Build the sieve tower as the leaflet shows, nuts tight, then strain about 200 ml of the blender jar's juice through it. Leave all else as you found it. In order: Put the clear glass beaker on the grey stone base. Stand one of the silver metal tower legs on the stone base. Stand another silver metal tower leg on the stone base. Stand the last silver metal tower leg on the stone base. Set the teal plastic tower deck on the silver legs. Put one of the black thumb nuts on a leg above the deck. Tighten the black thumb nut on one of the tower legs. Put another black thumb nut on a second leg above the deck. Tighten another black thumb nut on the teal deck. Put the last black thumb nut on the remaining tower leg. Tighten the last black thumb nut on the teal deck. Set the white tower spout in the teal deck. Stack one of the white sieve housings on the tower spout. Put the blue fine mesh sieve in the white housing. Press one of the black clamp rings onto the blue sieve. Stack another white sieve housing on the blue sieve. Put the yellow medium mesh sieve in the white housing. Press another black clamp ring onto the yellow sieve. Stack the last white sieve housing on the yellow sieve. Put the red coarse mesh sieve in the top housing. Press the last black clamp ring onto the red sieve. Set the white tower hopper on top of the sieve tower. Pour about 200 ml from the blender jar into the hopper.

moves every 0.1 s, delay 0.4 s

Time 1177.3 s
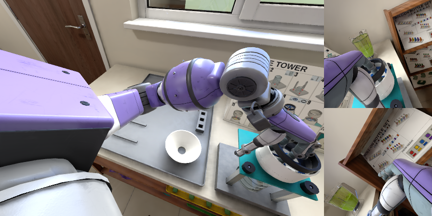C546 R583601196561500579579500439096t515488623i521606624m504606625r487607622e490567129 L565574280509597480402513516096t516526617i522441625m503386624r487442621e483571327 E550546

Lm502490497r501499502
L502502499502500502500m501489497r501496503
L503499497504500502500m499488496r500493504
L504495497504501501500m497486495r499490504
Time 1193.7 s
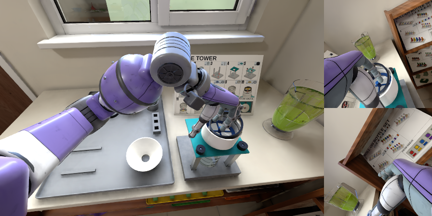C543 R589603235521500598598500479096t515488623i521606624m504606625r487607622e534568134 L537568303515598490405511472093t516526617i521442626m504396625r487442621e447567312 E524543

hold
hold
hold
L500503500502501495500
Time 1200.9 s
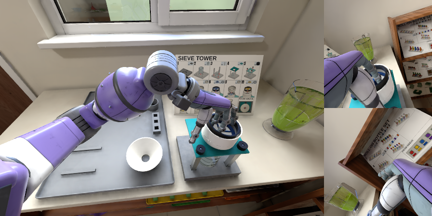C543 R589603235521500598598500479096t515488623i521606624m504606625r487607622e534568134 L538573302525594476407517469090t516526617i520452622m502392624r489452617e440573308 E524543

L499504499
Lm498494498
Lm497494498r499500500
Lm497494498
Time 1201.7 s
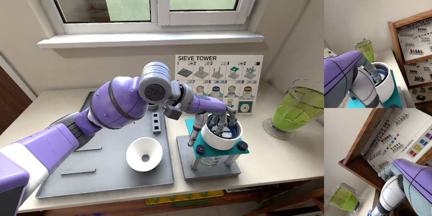C543 R589603235521500598598500479096t515488623i521606624m504606625r487607622e534568134 L537575303532592478408525470089t516526617i520453622m505392624r488452616e436577304 E524543

Li500495502m500499501r500495503
Lt500499500i499494502
Li499494502r499495503
Lt500499501i500495502r499495503
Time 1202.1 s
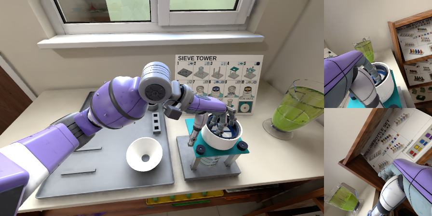C543 R589603235521500598598500479096t515488623i521606624m504606625r487607622e534568134 L537575302532592478408525470089t516526617i520452622m502392623r488452616e436576304 E524543

Lt500498501i501496501r498495502
Li501498501r498495502
Lt500503499i501500500r498495502
Lt501502499r499495502
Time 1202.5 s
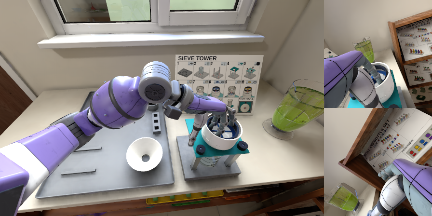C543 R589603235521500598598500479096t515488623i521606624m504606625r487607622e534568134 L537575303532592478408525470092t516526617i520446624m503392625r488450618e436576305 E524543

Lt500502499r500495502
Lt499504498r500494502
hold
Lr500494502
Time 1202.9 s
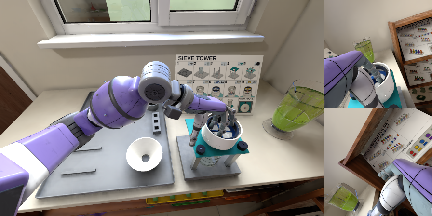C543 R589603235521500598598500479096t515488623i521606624m504606625r487607622e534568134 L537575303532592478408525470089t517521619i521443625m503392625r487448618e436576305 E524543

hold
Lt500501499r499493504
L499501500r498496503
Lr497497503
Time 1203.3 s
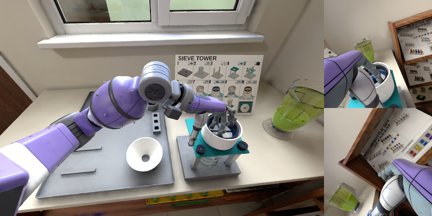C543 R589603235521500598598500479096t515488623i521606624m504606625r487607622e534568134 L537575303532592478408525470092t516525617i521444625m503392625r487444619e436576305 E524543

L499501500t500501500r497498503
L499502500r498500502
Lr499501501
Lr501503499
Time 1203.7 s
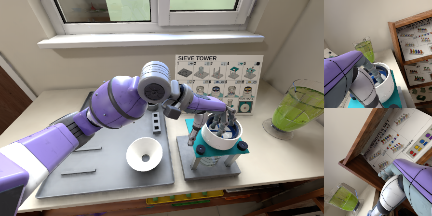C543 R589603235521500598598500479096t515488623i521606624m504606625r487607622e534568134 L537575303532592478408525470093t516526617i521444625m503392625r486440621e436576305 E524543

Lr503504498
L499503500r504504497
L499490499r503504497
L500468499r502502497
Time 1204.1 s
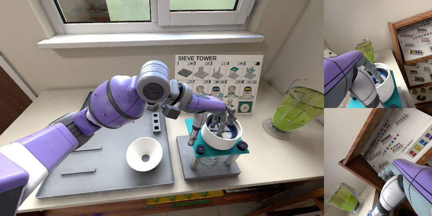C543 R589603235521500598598500479096t515488623i521606624m504606625r487607622e534568134 L537574302532592479408525470092t516524618i521444625m502391625r485440623e435576305 E524543

L501463500i500499500r500499500
L500480500r499497502
Lr498497503
Li500499500
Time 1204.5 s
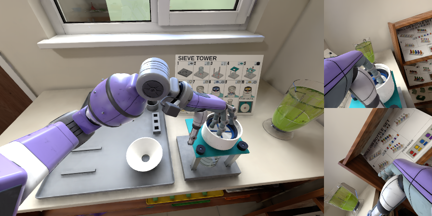C543 R589602235521500598598500479096t515488623i521606624m504606625r487607622e534568134 L536571302532592478408525470092t516525618i521444625m502391625r489445620e436575305 E524543

hold
L499497504500500501500t499482507i500461502m502508501r500460500
L494492511501499501500t499487506i500453500m502502501r500454501
L487494522501498502500t499497501i500456495m501495498r501461497
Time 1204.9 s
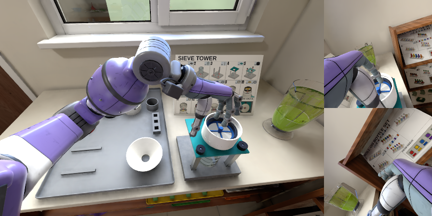C543 R589603235521500598598500479096t515488623i521606624m504606625r487607622e534568134 L536563302532592478408525470093t516525618i521443625m502391625r487442621e439571309 E524543

L478504534502496504500t500508496i500478492m500490495r501478494
L472513542503495505500i500488494r501488495
L469518543503495505500i500493496m500496498r500491496
L469520542503495505500t500501499i500495497r500496498
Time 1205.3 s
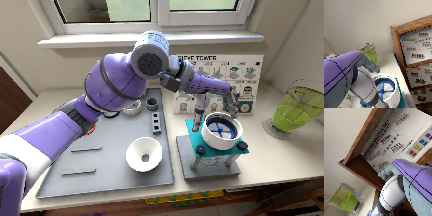C543 R589603235521500598598500479096t515488623i521606624m504606625r487607622e534568134 L535561305531593479408524469096t515513623i521403627m504395625r487403624e438569310 E524543

L469521540503495505500i500496497
L468521539503495505500i500496497
L467522538503495505500t502499500i500496497
L466523537503495505500t500499500i500496497
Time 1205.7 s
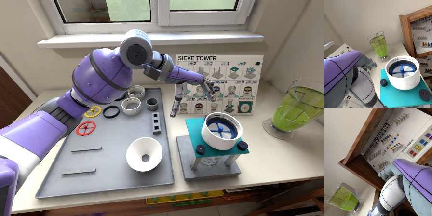C543 R589603235521500598598500479096t515488623i521606624m504606625r487607622e534568134 L522567323526595484409519464096t515522618i521390622m504386621r488386618e429567308 E524543

L465523536503495505500i500496497
L463524535502495505500i500496497
L462524534502495505500i500496497
L462523532502495506500i500496497
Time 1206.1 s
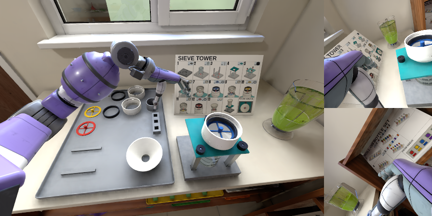C543 R589603235521500598598500479096t515488623i521606624m504606625r487607622e534567134 L508577340520597490410514458096t516521619i521390622m504385621r488385617e419566304 E524543

L461522531503495506500i500496497
L460523531503495506500i500496497
L460522529502495505500i501496497
L459522528502495505500i501496497
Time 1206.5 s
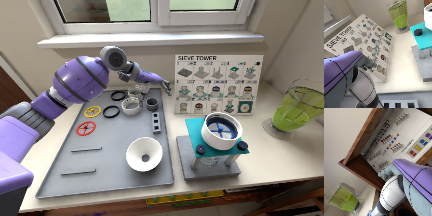C543 R589603235521500598598500479096t515488623i521606624m504606625r487607622e534567134 L492587355513599494413509452096t515520619i521390622m504385621r488385617e413564301 E524543

L458523527502496506500i501496497
L464522522502496505500i500496497
L476520514501497503500i500496497
L488515507501499502500i500496497
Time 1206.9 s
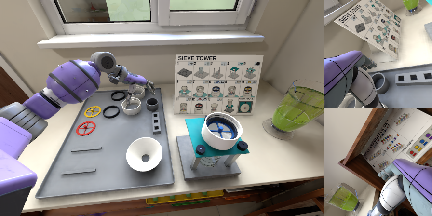C543 R589603235521500598598500479096t515488623i521606624m504606625r487607622e534568134 L474597369506600497416504446096t515520619i521390622m504385621r488385617e410564299 E524543

L496507503i500496497
Li500496497
Li500496497
Li500496497
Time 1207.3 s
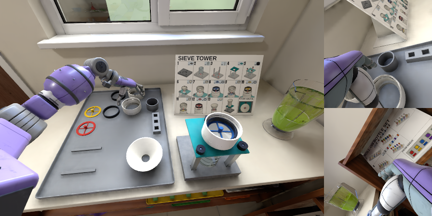C543 R589603235521500598598500479096t515488623i521606624m504606625r487607622e534568134 L461606377500600499419500442096t515520619i521390622m504385621r488385617e409564299 E524543

L500505499500499500500i500496497
L499515499i500496497
L500520499500500499500i501496497
L500517499i501496497
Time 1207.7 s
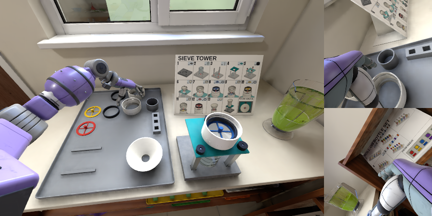C543 R589603235521500598598500479096t515488623i521606624m504606625r487607622e534568134 L460607377500600500419500442096t515520619i521390622m504385621r488385617e409564299 E524543

L500510500i501496497
L500505500i500496497
Li500496497
Li500496497
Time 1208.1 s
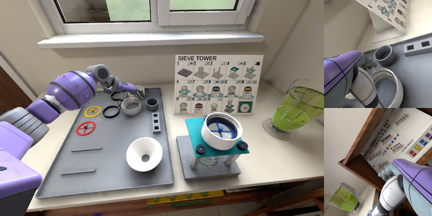C543 R589603235521500598598500479096t515488623i521606624m504606625r487607622e534568134 L460613377500600500419500441096t515520619i521390622m504385621r488385617e410566298 E524543

Li500496497
Lt500495503i500509503m500506503r500505503
hold
Lt500494503m500506503r500505503
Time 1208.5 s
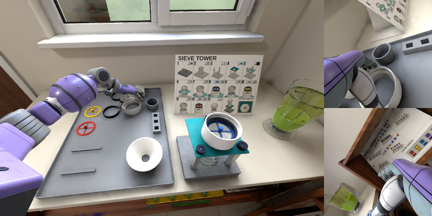C543 R589603235521500598598500479096t515488623i521606624m504606625r487607622e534568134 L460615377500600500419500441096t515520619i521390622m504385621r488385617e410567297 E524543

Lt500495502i500496499m500505502r500505502
Lt500499500m500505501r500505502
Lt500501499r500505501
Lm500505500r500505500
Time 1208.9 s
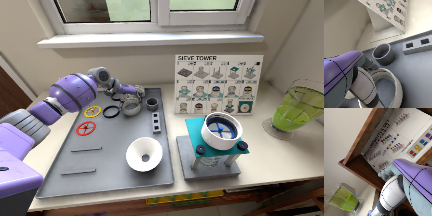C543 R589603235521500598598500479096t515488623i521606624m504606625r487607622e534568134 L460615377500600500419500441096t515517621i521401626m504391624r488390620e410567298 E524543

Lm500506500r500505500
Lm500506501r500505500
Lm500506501r500505500
Lm500505500r500505500
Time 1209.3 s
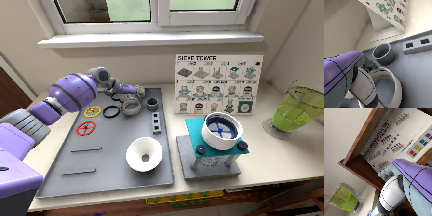C543 R589603235521500598598500479096t515488623i521606624m504606625r487607622e534568134 L460615377500600500419500441096t515516621i521396625m504396625r488396622e410567297 E524543

Lm500504500r500505500
Lt500496501i500503501m500499500r500501500
Lt500490503i500506502m500501500
Lt500484504i500509502m500503500
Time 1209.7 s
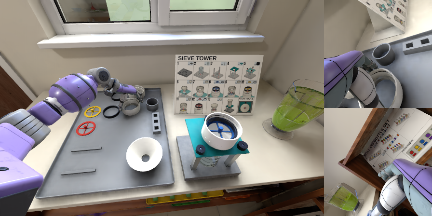C543 R589603235521500598598500479096t515488623i521606624m504606625r487607622e534568134 L460615377500600500419500441096t515517620i521396625m504403626r488402621e410567297 E524543

Lt500487503i500507502m500506500
L500497500t500488503i500506501m500509500r500501500
L500490500t499490502i500507502m500511500r500504501
L503478497
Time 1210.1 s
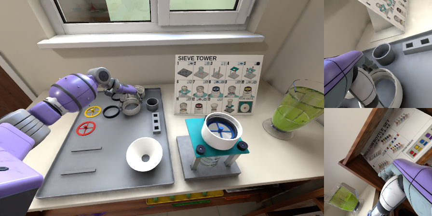C543 R589603235521500598598500479096t515488623i521606624m504606625r487607622e534568134 L460615377500600500419500441096t515513622i521400626m504402625r488404621e410567298 E524543

L510464491500501500500t498489502r500503500
L520460483500502500500
L531464475500503500500
L537471469500505500500e497493502
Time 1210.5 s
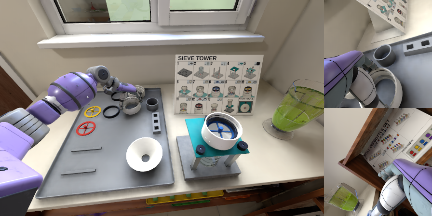C543 R589603235521500598598500479096t515488623i521606624m504606625r487607622e534568134 L460612377500600500419500441095t516512623i521401626m504402625r488405622e410567298 E524543

L538474468500505500500
L537473468499504500500
L538473468499505500500
L539473468500505499500
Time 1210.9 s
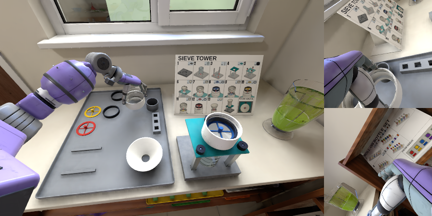C543 R589603235521500598598500479096t515488623i521606624m504606625r487607622e534568134 L471596368500600500417500444096t516512623i521401626m504402625r488405621e407563298 E524543

L538474469500505499500t497489502
L538473468499505500500
L538473468499504500500
L538473468500504500500
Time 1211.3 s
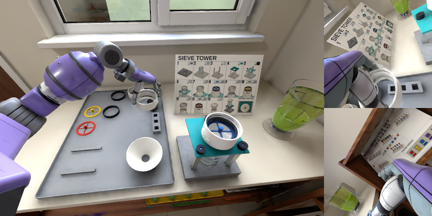C543 R589602235521500598598500479096t515488623i521606624m504606625r487607622e534567134 L487584354500600500413500451096t516512623i521401626m504402625r488405621e409561301 E524543

L538473467500505500500
L538473468500505500500
L538473468500505500500
L539474467499505500500
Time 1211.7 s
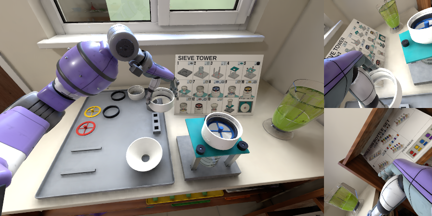C543 R589602235521500598598500479096t515488623i521606624m504606625r487607622e534567134 L503573340500600500410500456096t515512622i521401626m504402625r488405621e419561307 E524543

L540477466499505499500
L541484466500505499500t498490502m501510500
L542491464500505500500
L539497467500505500500
